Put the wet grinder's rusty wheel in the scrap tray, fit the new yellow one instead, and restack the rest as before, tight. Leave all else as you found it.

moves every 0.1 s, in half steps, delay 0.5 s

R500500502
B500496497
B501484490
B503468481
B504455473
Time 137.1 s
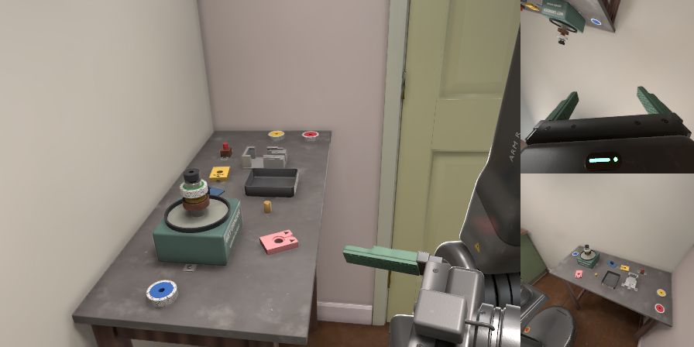C525 R512575332415511551456539419110e569491346

B503446468
B503442465
B503443465
B503450469
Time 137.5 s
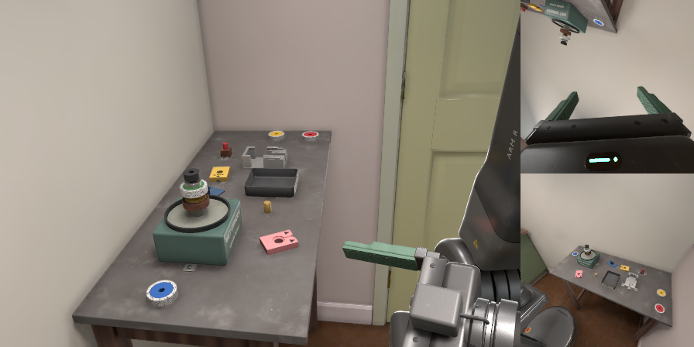C525 R512576334416511552455539420110e570491349

R498500498 B503461476
B502475485
B501490493
hold
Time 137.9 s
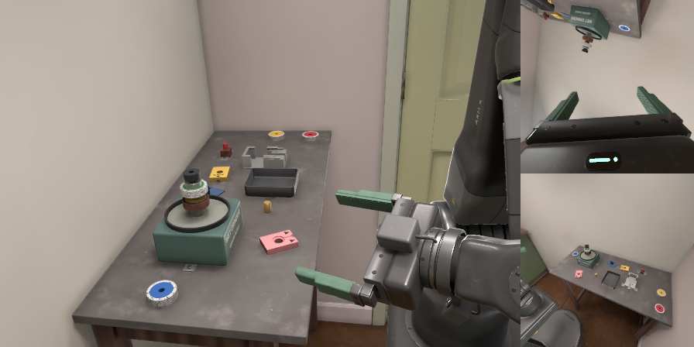C525 R514575367421511561447539425110e572491372

hold
hold
hold
hold
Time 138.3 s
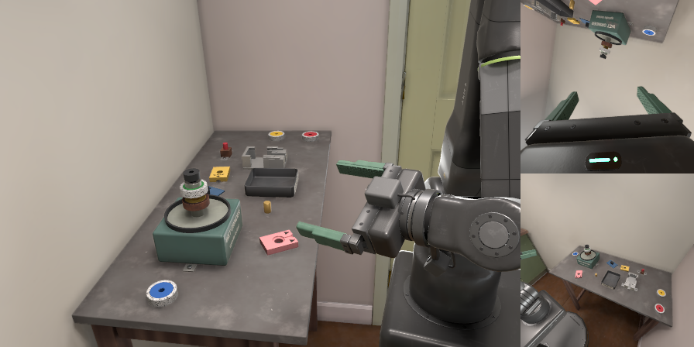C525 R517575387425512566443539428110e576491390

hold
hold
hold
R498500502496502502500
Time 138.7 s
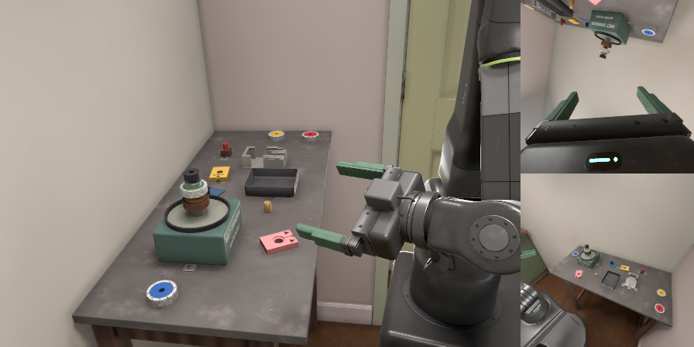C525 R517575385425511566443539428110e576491390

R498502504492506504500
R496504506486510507500
R494506508480514509500
R495508510477518513500
R495508512473522517500
R493510512467528520500
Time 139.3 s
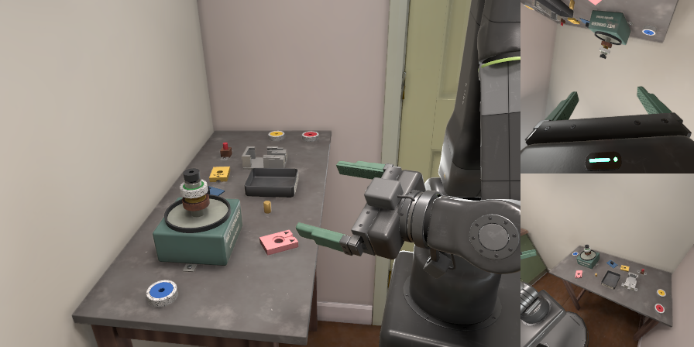C525 R517575386426512566442538428110e576491390

R491512512463532524500
R489514515461536528500
R489514515458540534500
R487514517456546538500
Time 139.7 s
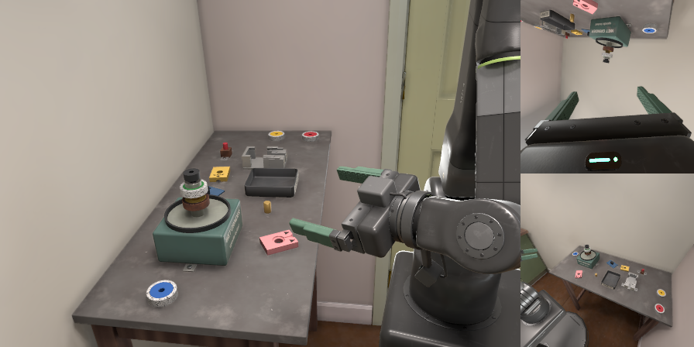C525 R516577387432516571433524430110e575491389

R487516517456550542500
R485516517458556546500
R481516515458560550500
R477516515459564554500
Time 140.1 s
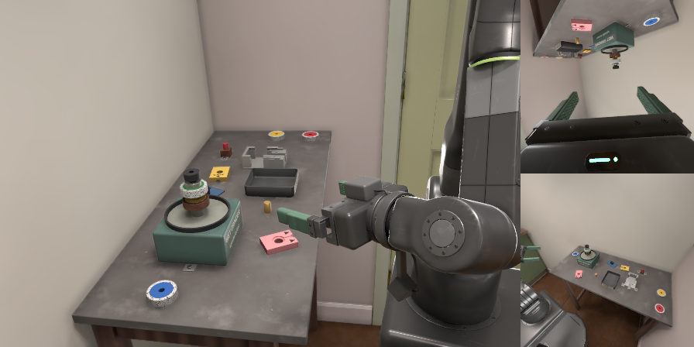C525 R514579390446524580417494445110e573491388

R477516517461570558500
R473516519465576562500
R469514520469580562500
R467512520473584561500
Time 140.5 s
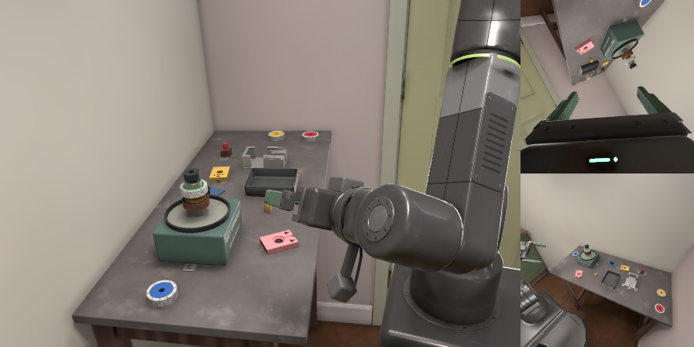C525 R512582392464536586411460480110e569491387

R463512522475586563500
R459510524479590563500
R455506528483592561500
R453504530487596559500
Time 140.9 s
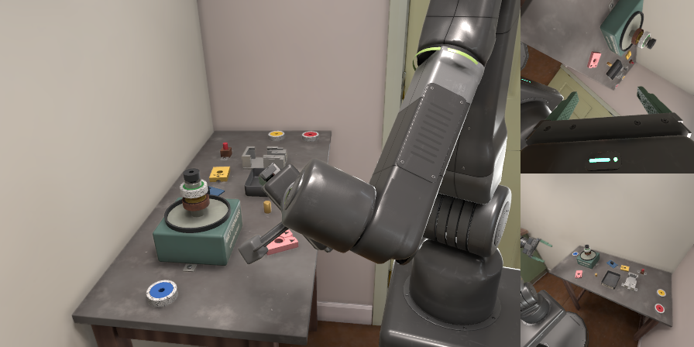C525 R506586396493554584446428542110e564492387

R450502535489596557500
R448498539491596553500
R450494543492596548500
R450492547494596544500
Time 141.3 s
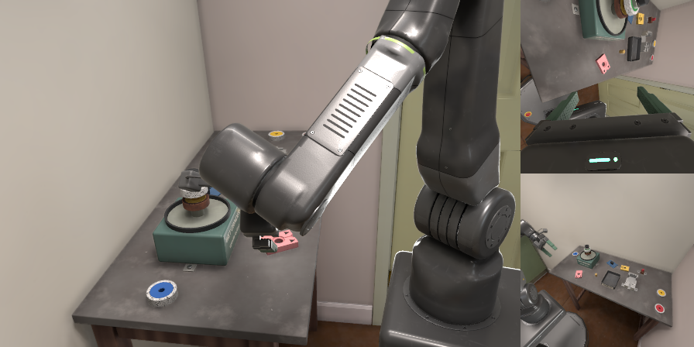C525 R498589400514571569518429568110e557493389

R450490551496594542500
R451488555496592538500
R453486556496590534500
R457484558496584530500
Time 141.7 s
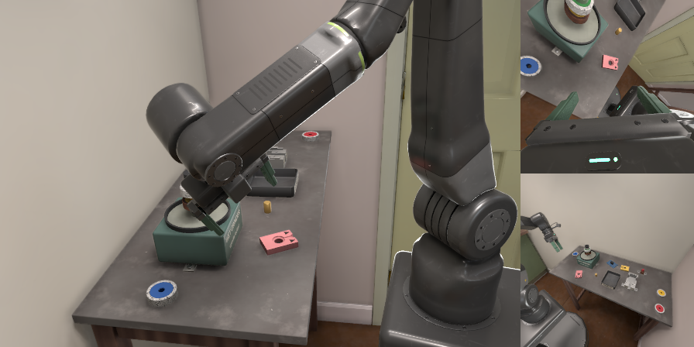C525 R489589406524583551577452542110e551494393

R461482558495580528500
R465480558495574526500
R471480558495568522500
R475482553495562518500
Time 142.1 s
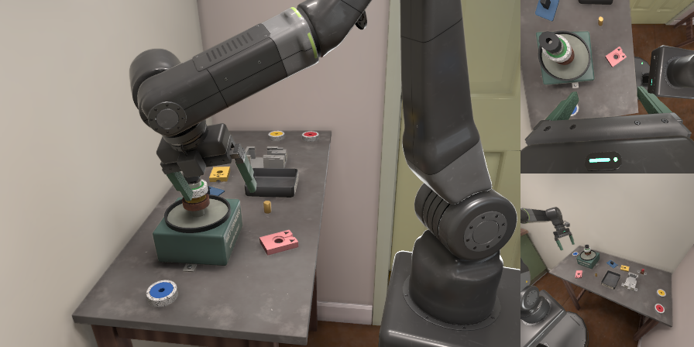C525 R476587418523593527594485471110e546495399

R476482549497556516500
R480484545497550514500
R486486541497542512500
R490486535497534510500
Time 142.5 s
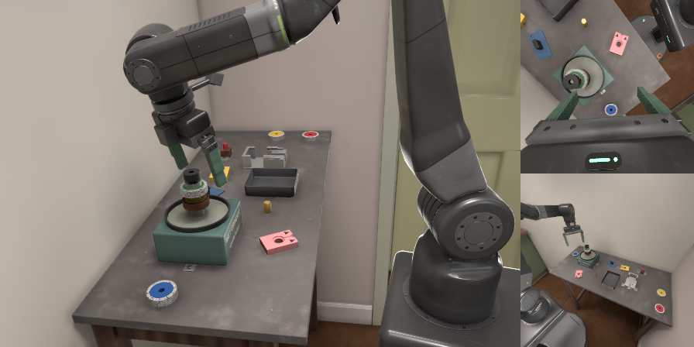C525 R467584430515598511563499422110e543495405

R493488524496526508500
R497492518498518504500
R499496510500512502500
R500496504
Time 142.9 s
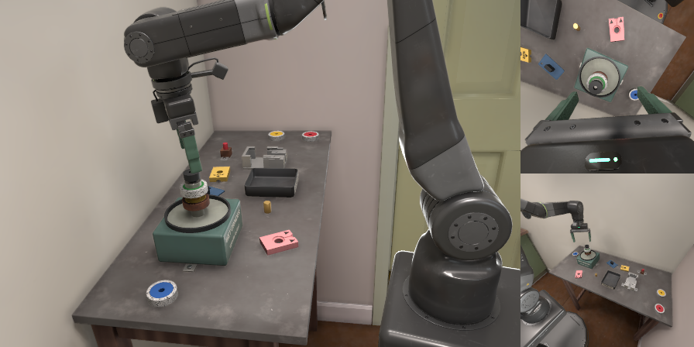C525 R462580441506600503525502403110e542496409

hold
R502498500
hold
hold
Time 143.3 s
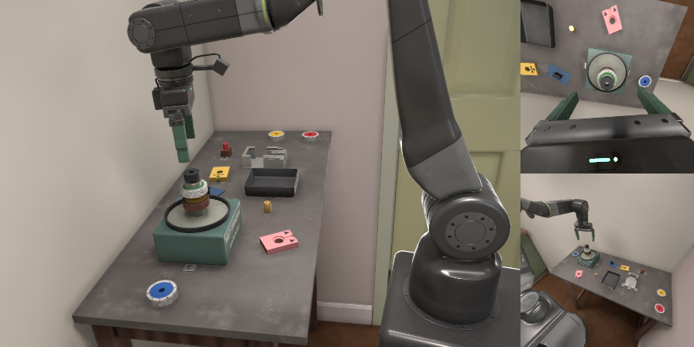C525 R460578447501600500504500400110e542496412

hold
R504498500
R506498498
hold
hold
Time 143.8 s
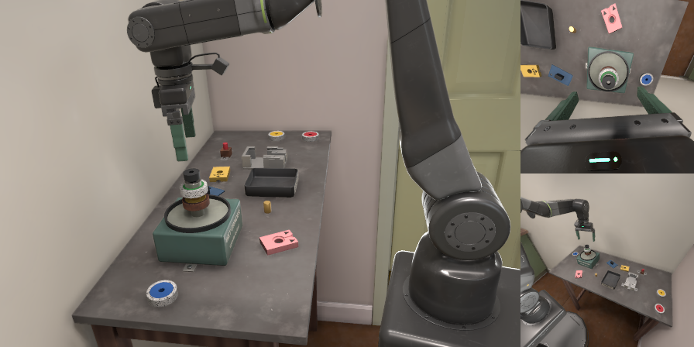C525 R459578448500600500502500400110e542496412

R502498500
hold
R502504500500500502460
R502522498500498502460
R502542496498496500460
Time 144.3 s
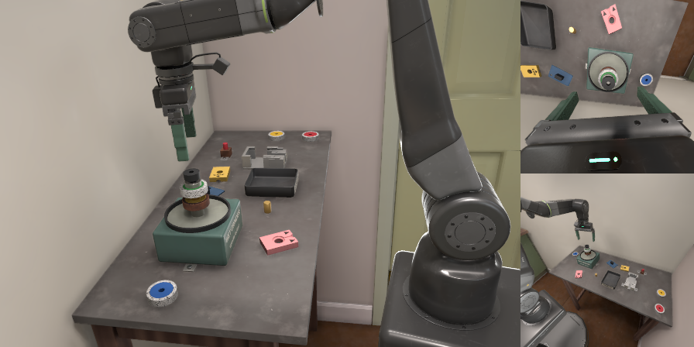C525 R460578447500600500502500400110e542496412

R502564496498494500500
R502568496500494500500
R502554498500496500460
R502532498500498502476
hold
R504502500
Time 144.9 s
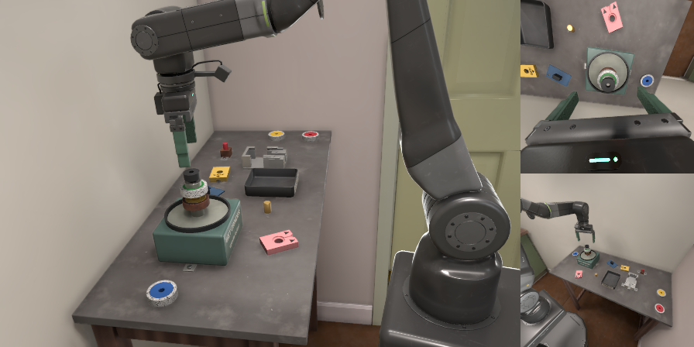C525 R460583447500600500503500400110e541497412

hold
hold
R502498500500500500476
hold
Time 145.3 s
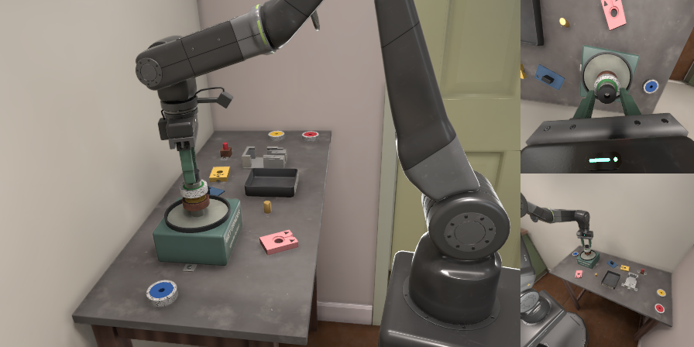C525 R459594447500600500506500400046e537498413

hold
hold
R502498500500484500490
R502498500500442500500
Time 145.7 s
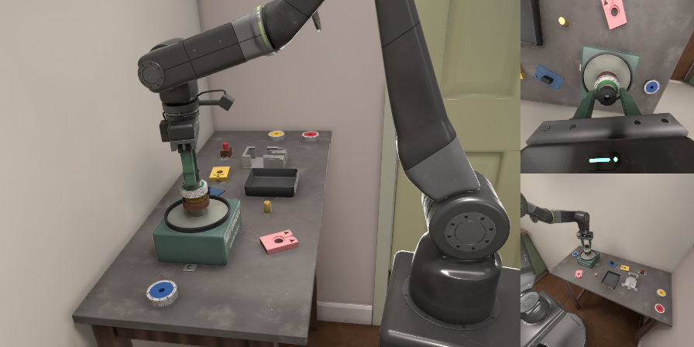C525 R460595447499600500507500400046e537498413

R502498500500404500500
R502498500500390500500
R502498500500388500500
R502498500502388500500
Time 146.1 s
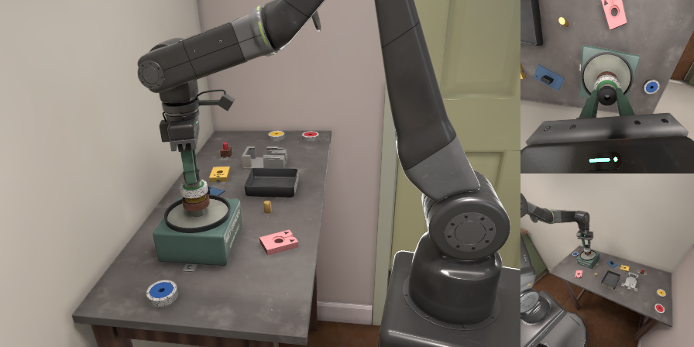C525 R460595447499600500507500400032e537498413

R502498500502388500500
R502498500500388500500
R502498500500388500500
R502498500500388502500
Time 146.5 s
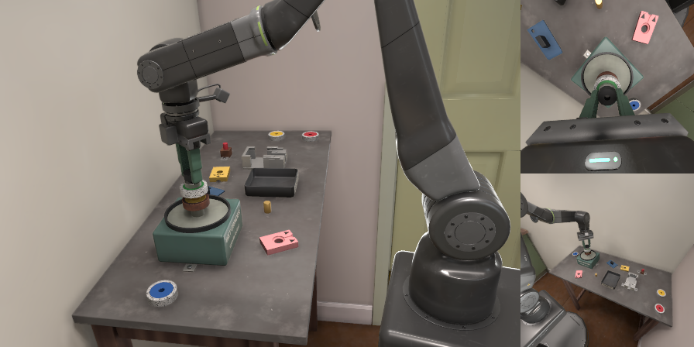C525 R460595447500600499568500426032e537498413

R502498500500388502500
R502498500500388502500
R502498500500388502500
R502498500500388502500
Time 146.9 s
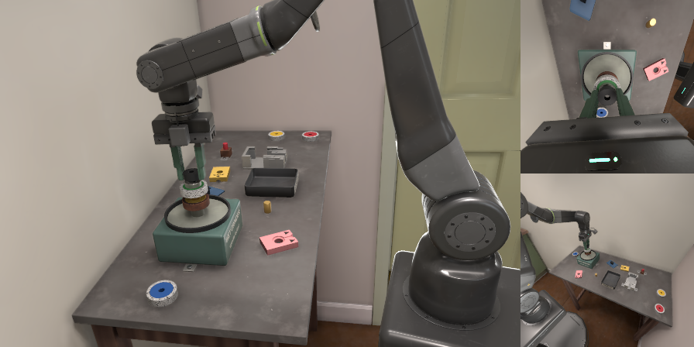C525 R460595447500600499600500499032e537498413

R502498500500388502500
R502498500500388502500
R502498500500388502500
R502498500500388502500
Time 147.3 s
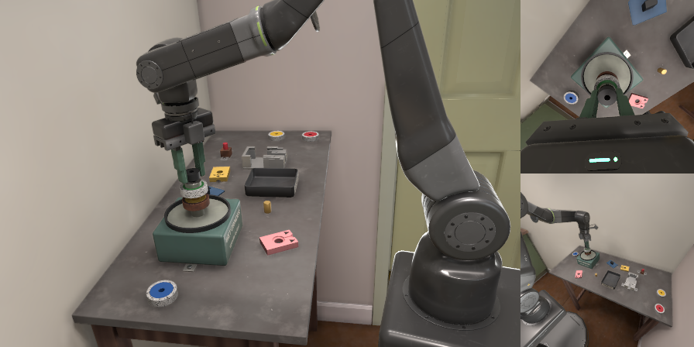C525 R460594447500600500569500573032e537498413

R502498500500388502500
R502498500500388500500
R502498500500388500500
R502498500500388500500
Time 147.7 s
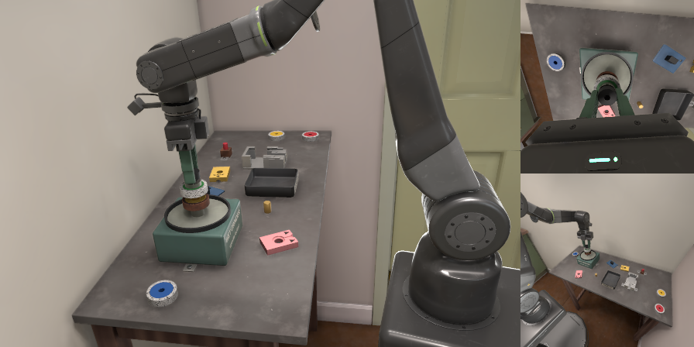C525 R460594447500600500494500600032e537498413

R502498500500388500500
R502498500500388500500
R502498500500388500500
R502498500500388500500
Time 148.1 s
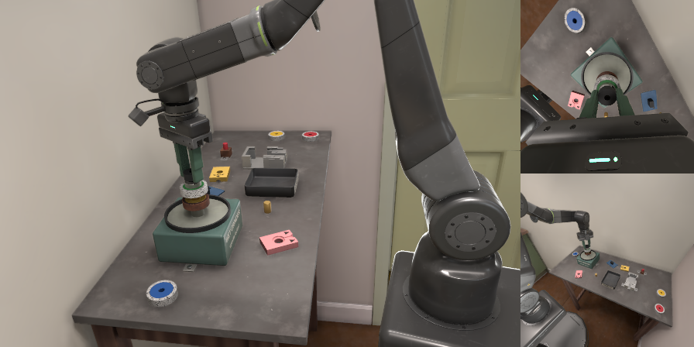C525 R460594447500600500430500571032e537498413

R502498500500388500500
R502498500500388500500
R502498500500406500500
R502498500500448500500
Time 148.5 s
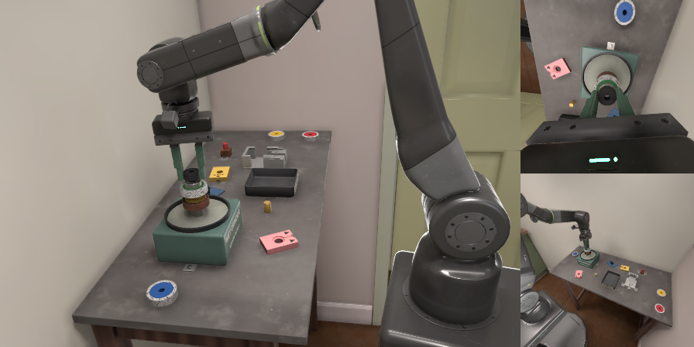C525 R460594447500600500401500487032e537498413

hold
R502498500500498500500
hold
hold
